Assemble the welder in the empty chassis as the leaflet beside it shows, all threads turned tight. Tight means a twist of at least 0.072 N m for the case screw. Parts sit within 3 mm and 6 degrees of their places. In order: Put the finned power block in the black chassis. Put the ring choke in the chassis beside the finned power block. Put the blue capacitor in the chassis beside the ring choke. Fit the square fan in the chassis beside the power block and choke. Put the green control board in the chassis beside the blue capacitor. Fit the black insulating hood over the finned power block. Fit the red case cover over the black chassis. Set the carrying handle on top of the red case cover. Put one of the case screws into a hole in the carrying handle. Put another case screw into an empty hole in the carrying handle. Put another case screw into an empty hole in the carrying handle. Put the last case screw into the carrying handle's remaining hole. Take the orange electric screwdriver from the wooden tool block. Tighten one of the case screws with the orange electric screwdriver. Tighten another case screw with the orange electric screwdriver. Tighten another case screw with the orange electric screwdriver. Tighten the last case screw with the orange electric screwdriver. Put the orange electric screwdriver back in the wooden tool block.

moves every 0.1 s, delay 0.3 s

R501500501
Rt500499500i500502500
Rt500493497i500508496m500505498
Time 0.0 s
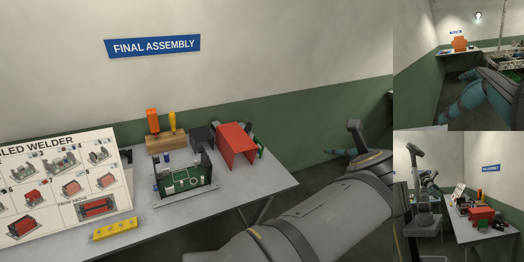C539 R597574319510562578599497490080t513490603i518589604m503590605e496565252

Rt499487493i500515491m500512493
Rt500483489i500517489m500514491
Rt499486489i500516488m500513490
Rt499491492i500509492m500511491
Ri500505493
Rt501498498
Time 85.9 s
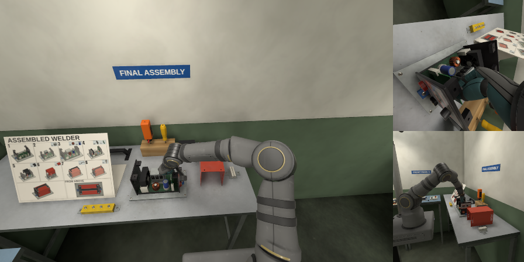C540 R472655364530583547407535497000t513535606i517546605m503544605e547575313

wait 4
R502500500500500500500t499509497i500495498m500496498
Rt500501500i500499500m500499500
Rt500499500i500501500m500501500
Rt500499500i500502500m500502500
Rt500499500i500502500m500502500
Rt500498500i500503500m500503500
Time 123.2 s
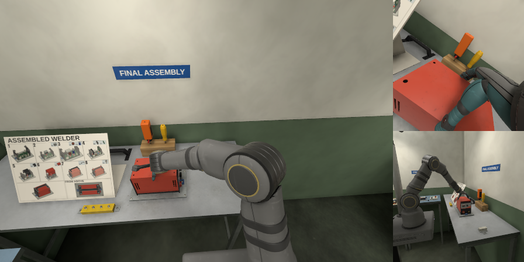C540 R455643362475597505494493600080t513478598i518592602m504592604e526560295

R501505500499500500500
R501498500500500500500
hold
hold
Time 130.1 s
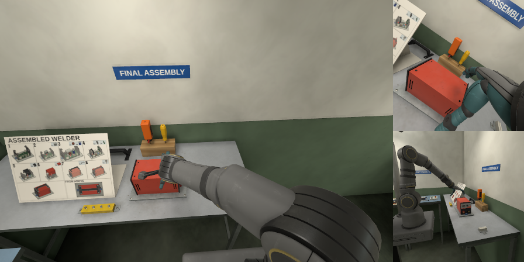C540 R471629346474596505495494600080t513474594i518604594m504605595e533550265

hold
hold
hold
hold
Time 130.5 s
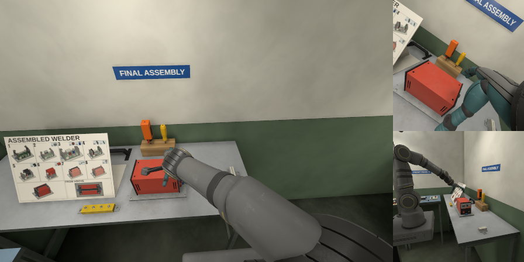C540 R474623345474596505495494600080t513474594i518604594m504605595e534551259

hold
R501500502
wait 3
R501500500
hold
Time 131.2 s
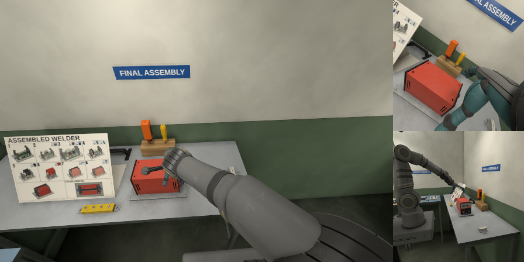C540 R474623345474596504495494600080t513474594i518604594m504605595e534551259

B500502500
B501508500
B502518500
B503528500
B503536500
R499500501 B504544501
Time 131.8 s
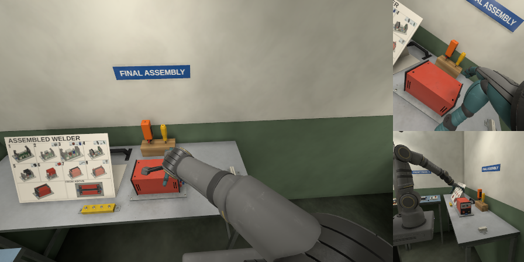C540 R473623345474596505495494600080t513474594i518604594m504605595e533551259

B505552501
B506558500
B506563500
B506567500
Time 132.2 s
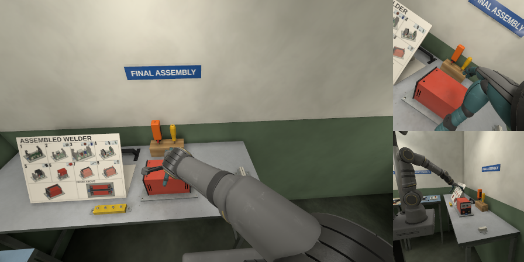C540 R468622341474596504494494600080t513474594i518604594m504605595e529550256

B506569501
B506570501
B507571500
B507570500
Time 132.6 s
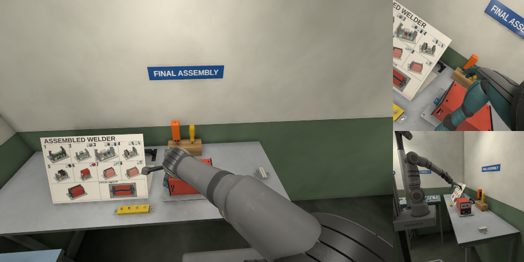C540 R469622341474596505496494600080t513474594i518604594m504605595e528549254

B507567500
B506562501
B505557501
B504551500
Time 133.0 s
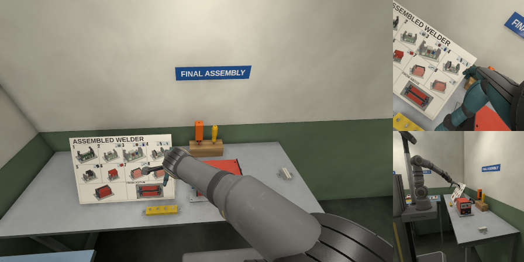C539 R465622340474596504494494600080t513474594i518604594m504605595e526549255

B504544500
B504536500
B503527500
B502518500
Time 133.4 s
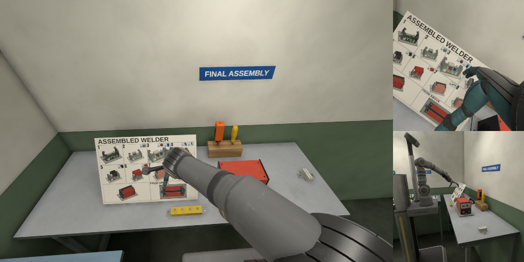C539 R474621342474596504494494600080t513474594i518604594m504605595e532548257

B501508500
hold
hold
R506493503t500504503i500496503m500496503 B500500500
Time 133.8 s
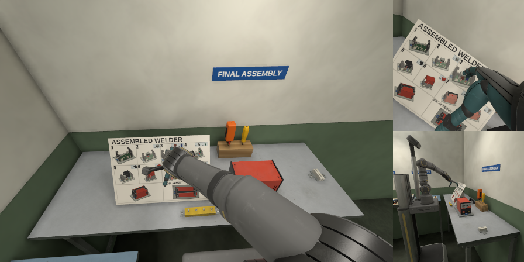C540 R473622344474596504495494600080t513474594i518604594m504605595e533550258

R510486508t500509506i500491507m500490507
R518477516500500501500t500511507i500488508m500489508
R524470524499500503500t500509505i500487507m500488507
R527465534499500506500t500506503i500485505m500488504
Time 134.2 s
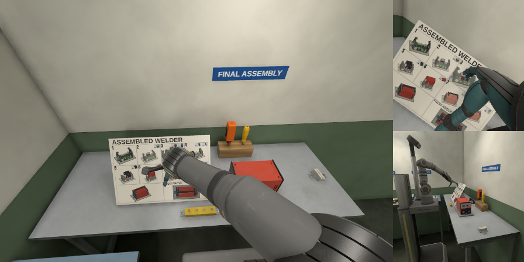C540 R474620347474596504495494600080t513475594i518603595m504604596e534548261

R528464543498500510500t500504502i500487503m500487502
R527468551498500512500t500505502m500489500
R525474556498499513500t500508503i500491500m500488500
R521483560498499513500t500511502i500488500m500488500
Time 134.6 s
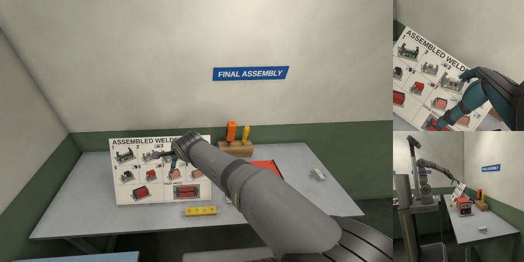C539 R481610354471596504495495600080t513486601i517588604m504590605e537548261

R518492563498499514500i500489500m500488500
R516504563498500514500t500509500i500495500m500495500
R515515562499500514500t500510500i500496500m500496500
R513527556499500514500t500511500
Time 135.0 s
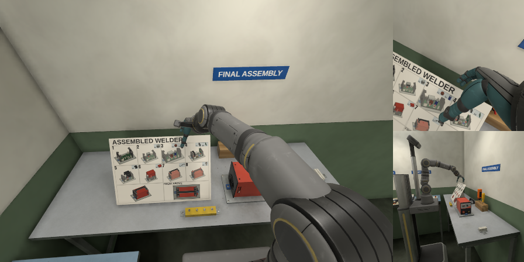C540 R489600373457590500495497600068t513494604i517574605m504575605e537548273

R511537550499500514500t500501500
R510546542499500514500t500510499i500491499m500495499
R509553536499500512500t500503500i501500500m500499500
R507558528499500509500t500504500i500502500m500501500
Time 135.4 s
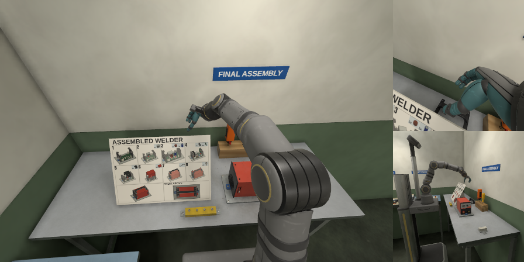C540 R494604394443582497494499600048t513506605i517567605m504568605e537554293

R506560521499500506500
R505557513
R503552508
R501546504
